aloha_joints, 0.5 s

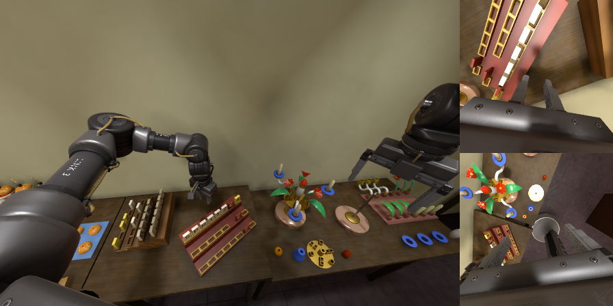R joints 143 37 -128 118 -68 34 -159, 450 -290 467, 0 0 -100, -59 -80 0, 110. L joints 91 29 -111 100 -70 -3 -38, 512 219 179, 1 0 -100, 32 95 1, 31. Torso joints 916. Camera 134 19 774, 76 17 -62, 22 -97 0
[1.594, 0.498, -1.942, 1.747, -1.214, -0.050, -0.659, 0.29, 2.491, 0.640, -2.239, 2.065, -1.189, 0.596, -2.780, 1.00, 0.916]

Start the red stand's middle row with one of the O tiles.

[1.592, 0.828, -1.990, 1.969, -1.192, -0.140, -0.439, 0.29, 2.499, 0.639, -2.239, 2.061, -1.194, 0.604, -2.784, 1.00, 0.912]
